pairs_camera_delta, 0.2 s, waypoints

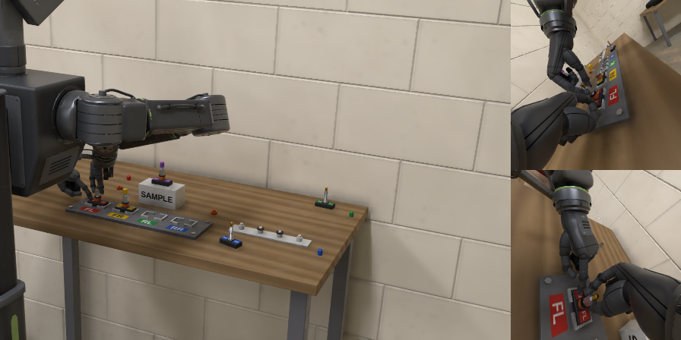R -438 54 1827, -6 95 31, -35 -31 88, 0, tips 4 32 104, 23 46 105, 5 38 58, -8 35 52, -18 34 47. L -514 85 1853, 17 93 32, -98 18 -1, 0, tips 28 -66 79, 24 -92 102, 4 -34 54, -8 -32 50, -18 -32 46. Base. Camera 1567, 5 -95 -31

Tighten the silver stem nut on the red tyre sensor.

R: position x=+0 y=+0 z=+0 thumb thumb_x=+11 thumb_y=+7 thumb_z=-1 index index_x=-5 index_y=-10 index_z=-3 middle middle_x=+0 middle_y=+0 middle_z=-1 ring ring_x=+0 ring_y=+0 ring_z=+0 little little_x=+0 little_y=+0 little_z=-1 | L: position x=-1 y=+3 z=+1 rotation rx=+0.0 ry=-0.2 rz=+0.8 thumb thumb_x=+0 thumb_y=-1 thumb_z=+0 index index_x=+0 index_y=+7 index_z=+2 middle middle_x=+0 middle_y=+0 middle_z=+0 ring ring_x=+0 ring_y=+0 ring_z=+0 little little_x=+0 little_y=+0 little_z=+0 | base forward=+0 left=+0 turn_left=+0.0
